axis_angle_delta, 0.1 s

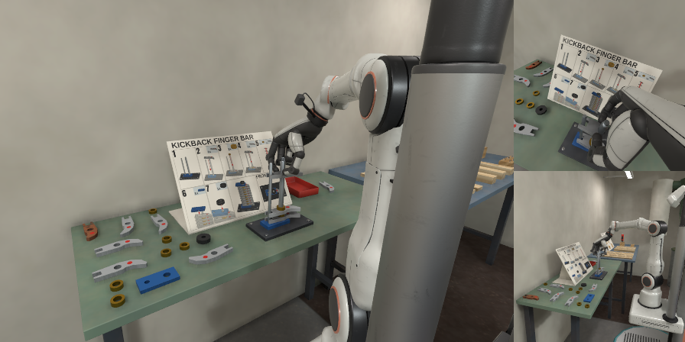R 497 -142 176, -13 32 -94, 99 1 -13, 13, tips 25 42 155, 27 88 156, 9 64 89, -15 61 79, -31 60 72. Base. Camera -156 380 451, 79 -53 -30, -55 -84 2

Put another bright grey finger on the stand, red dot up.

position: 0.0 -0.1 -4.8; rotation: -0.71 -0.58 -0.41 0.2; gripper: 0.0; thumb: 0.3 1.8 -0.8; index: 0.2 -1.6 -0.8; middle: 0.0 0.0 -0.1; ring: 0.0 0.0 0.0; little: 0.1 0.0 0.0
base: 0.0 0.0 0.0
